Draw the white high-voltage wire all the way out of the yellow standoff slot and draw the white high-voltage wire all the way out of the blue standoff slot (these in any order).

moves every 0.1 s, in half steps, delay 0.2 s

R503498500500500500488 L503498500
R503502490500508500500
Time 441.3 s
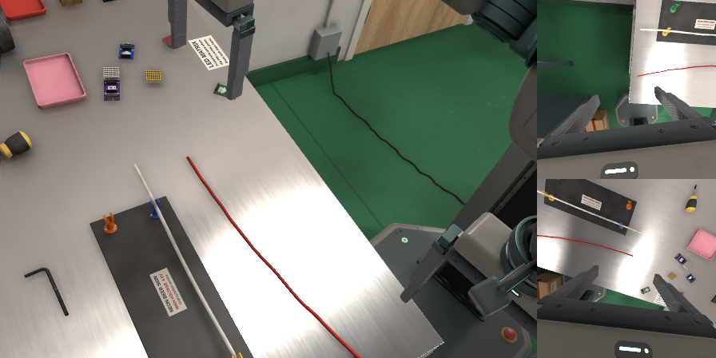C552 R498639409500600500434500575128e533588485 L577643307500600500434500575128e655587272

R504508476500520500476
R504516456500536500500
R505526438500550500488
R505534422500560500500
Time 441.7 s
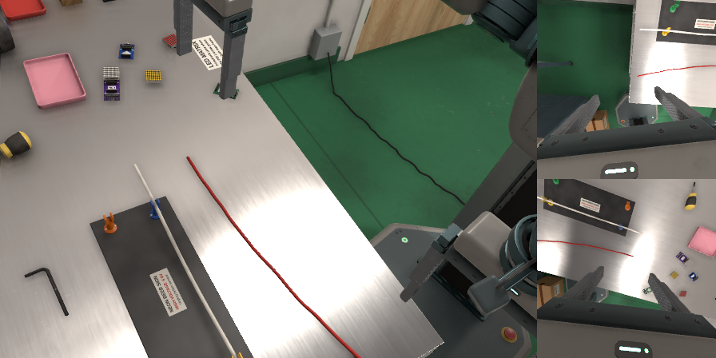C552 R498640407500600500439500579104e532588484 L577643307500600500434500575128e655587272

R505542409500564500488e483488420
R506548401498566501500
R505550397500566503488
R505554397500566503500
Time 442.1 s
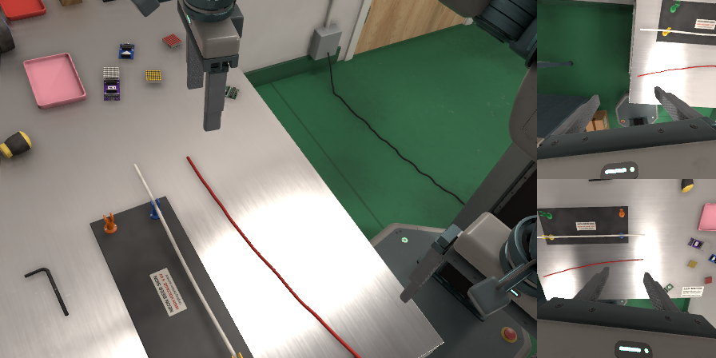C552 R498647393501600500471500596080e530586474 L577643307500600500434500575128e655587272

R504558395498564501488
R504562398498564501500
R503566401498564501488
R504570405498566501500e495520397
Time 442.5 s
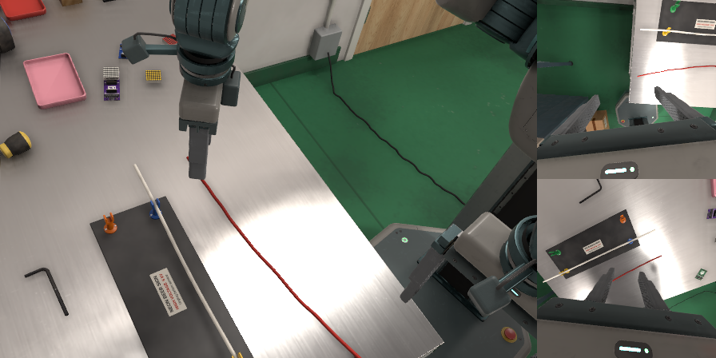C552 R499657375500600501510499599056e527586457 L577643307500600500434500575128e655587272

R505574409498566501492
R506576417498566501500
R506580427498566501500
R503578442498564501500
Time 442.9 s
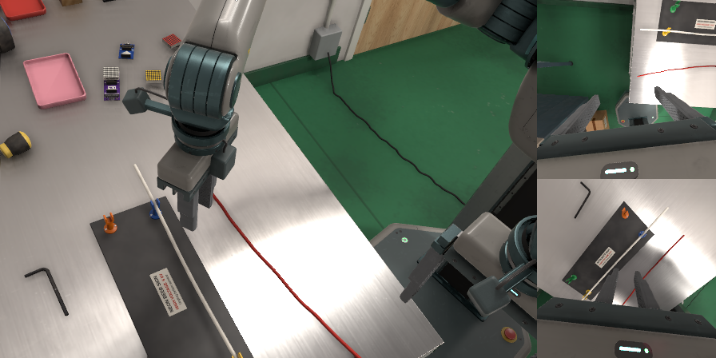C552 R499670358500600501548499588036e526589440 L577643307500600500434500575128e655587272

R502572458498562501500
R503560475498554501500
R503550488498544501500
R503532495498530501500
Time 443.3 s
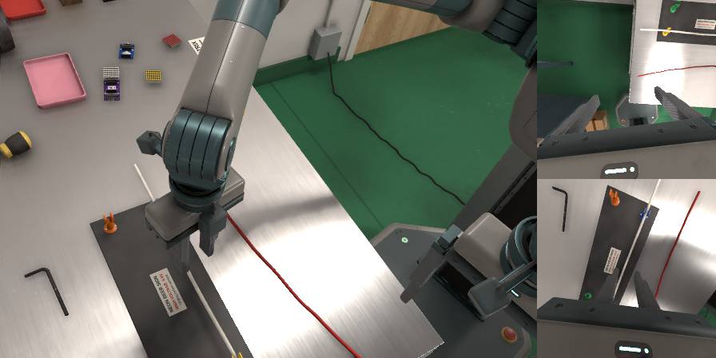C552 R499684348501600501578499563036e526595428 L577643306500600500434500575128e655587272

R502516499
hold
hold
hold
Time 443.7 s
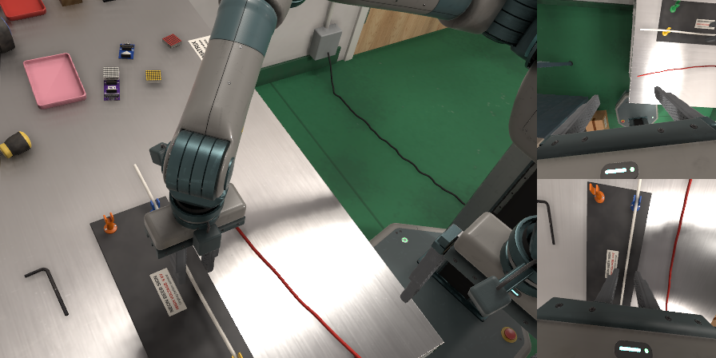C552 R499689347500600500587500549036e526599425 L577643307500600500434500575128e655587272

R503498500
hold
R506496501
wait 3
R503500500501500502495
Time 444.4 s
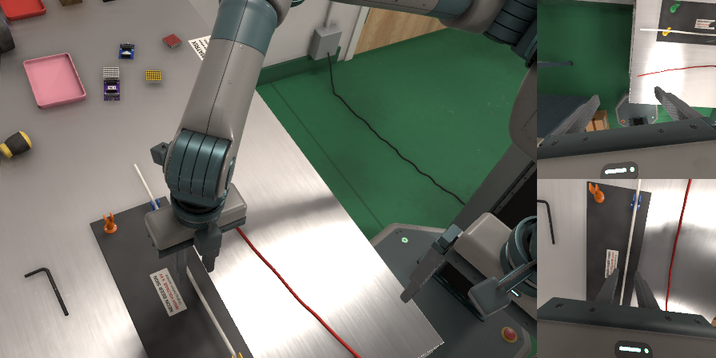C552 R499689347500600500587500549036e526599425 L577643307500600500434500575128e655587272

R501510502
R501520502500500500495e502508486
R500530503500500500500e500516487
R501534502
R501530502
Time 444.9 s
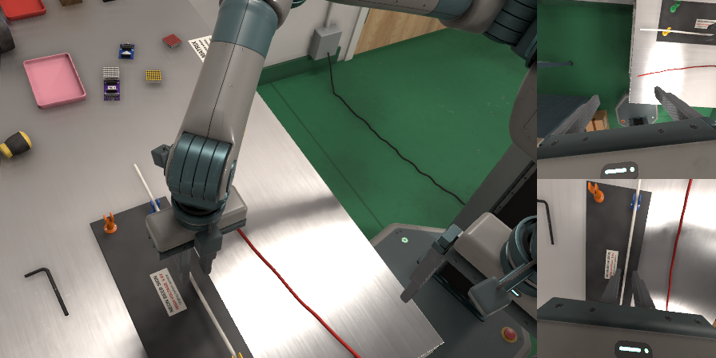C552 R499691347500600500587500549026e526599425 L577643307500600500434500575128e655587272

R504524502
R501512502
R503504500500500500497
R501498502500500500497
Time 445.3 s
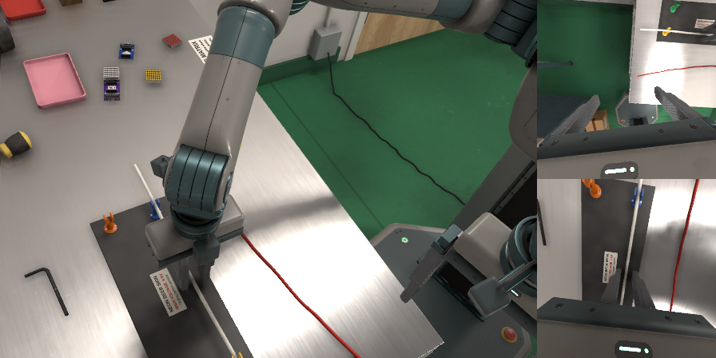C552 R499697347500600500587500549026e526602424 L577643307500600500434500575128e655587272

R503498500500500500477
hold
hold
hold
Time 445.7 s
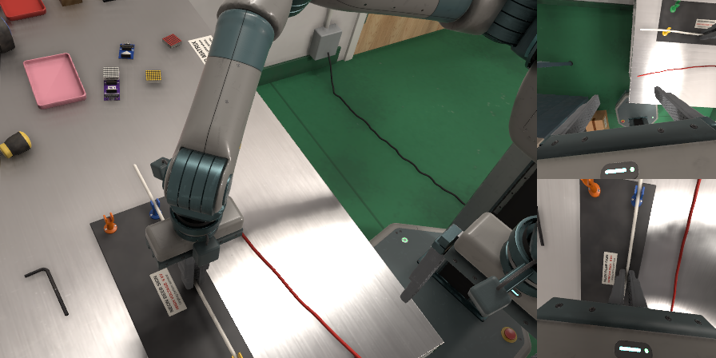C552 R499697347500600500587500549005e526602424 L577643307500600500434500575128e655587272

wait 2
R503476500
R504452502
R504420502
R504402502
R504398502
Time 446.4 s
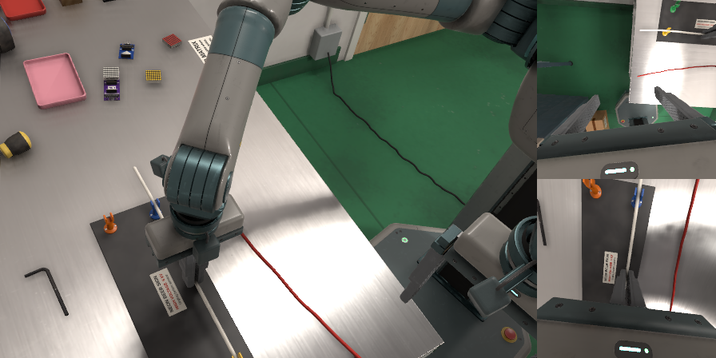C552 R499694347500600500587500549005e526601424 L577643307500600500434500575128e655587272

R504410499500500500500
R503440500
hold
R503490500
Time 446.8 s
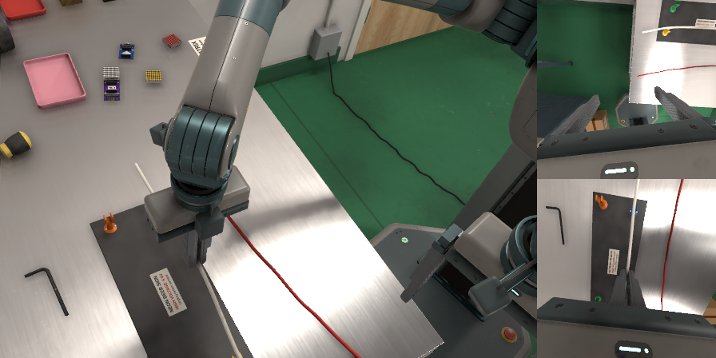C552 R499678348500600500587500549005e527593427 L578643307500600500434500575128e655587272

hold
hold
hold
hold
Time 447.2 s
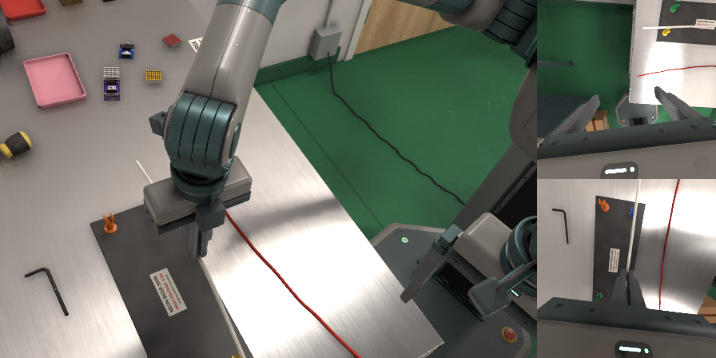C552 R499675347500600500587500549005e527591427 L577643307500600500434500575128e655587272

hold
R523498513e502490509
R544502524
R567518537
R572538540
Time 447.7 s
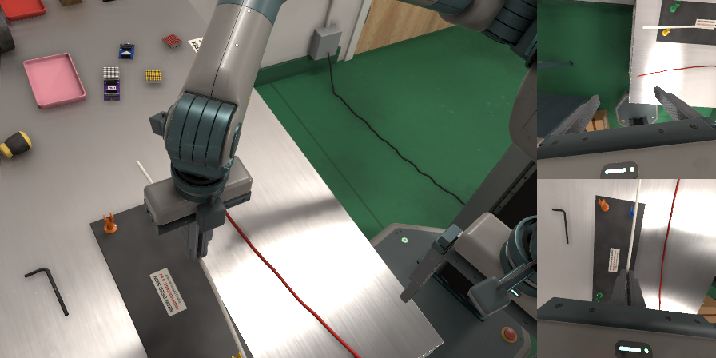C552 R500675348500600500587500549005e528591427 L577643307500600500434500575128e655587272

R557568534500500500500
R535586518
R516592508
R507584502
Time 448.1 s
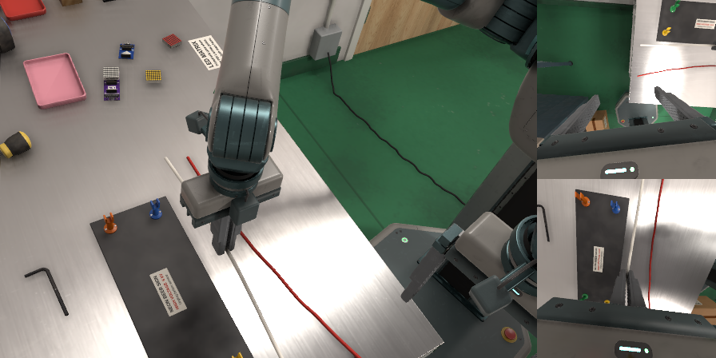C552 R511681354499600500587501549005e527590435 L578643307500600500434500575128e655587272

R504566502e495532484
R503548500e496526485
R503526500e499516488
hold
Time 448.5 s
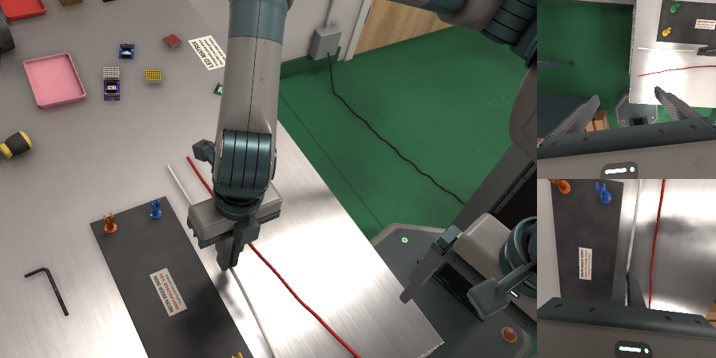C552 R513696355500600500587500549005e525597434 L577643306500600500434500575128e655587272

hold
hold
hold
R503498500500500500511
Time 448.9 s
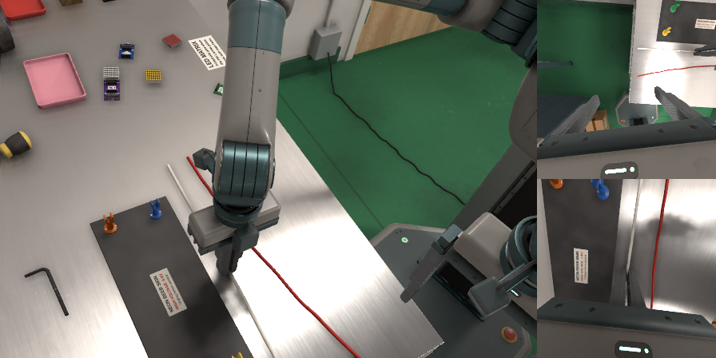C552 R513700355499600500587501549005e525599433 L577643307500600500434500575128e655587272

R503494500500500500517
R503482500
R503464500500500500522
R503436500
R503412500500500500520
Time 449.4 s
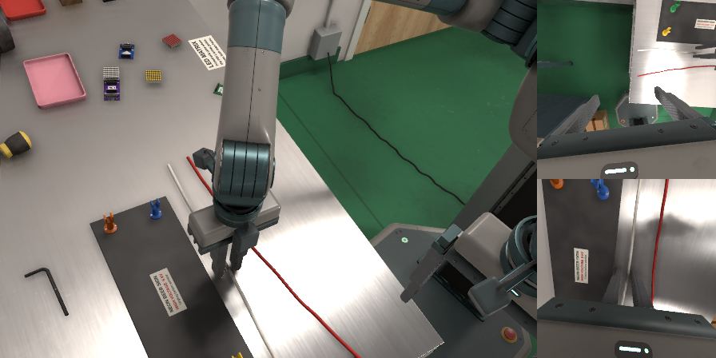C552 R513699355500600500587500549022e525598433 L577643307500600500434500575128e655587272

R503398500
R503402500500500500506e511456504
R501420502e510464500
R503442500e508474497
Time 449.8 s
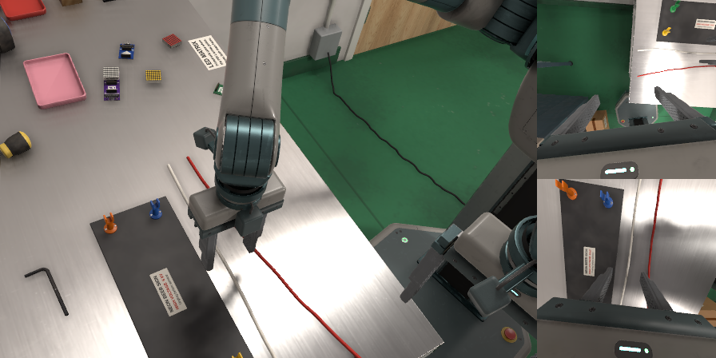C552 R513686355500600499587501549064e526592436 L577643307500600500434500575128e655587272

R503468500e503490495
Re502496493
R501494502
hold
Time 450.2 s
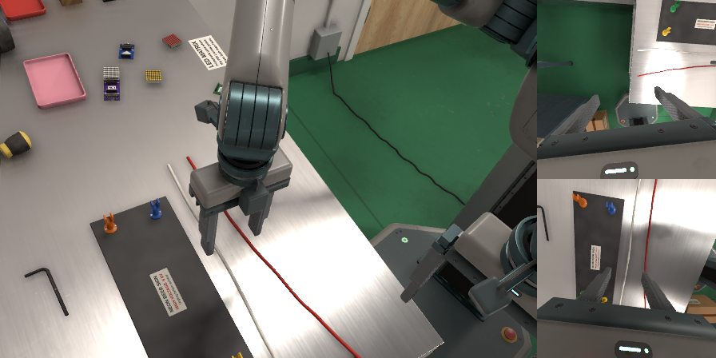C552 R513675355500600500587501549070e527587437 L577643307500600500434500575128e655587272

hold
R503498500
hold
hold
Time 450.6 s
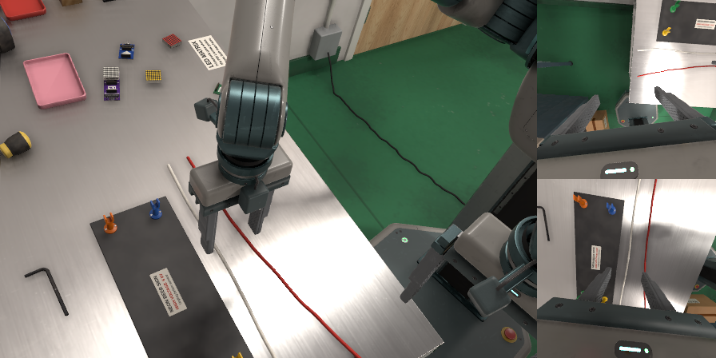C552 R513675355500600500587500549070e527586437 L577643307500600500434500575128e655587272

hold
hold
hold
hold
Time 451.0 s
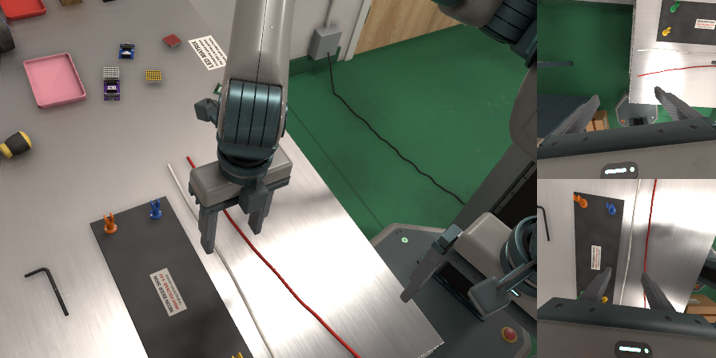C552 R513675355500600500587500549070e527586437 L577643307500600500434500575128e655587272

hold
hold
hold
hold
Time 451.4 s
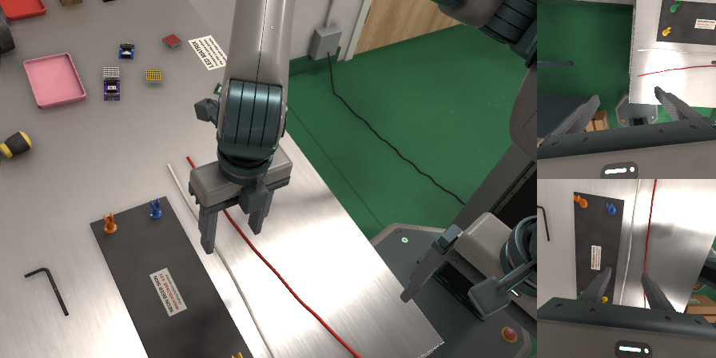C552 R513675355500600500587500549070e527586437 L577643307500600500434500575128e655587272

done
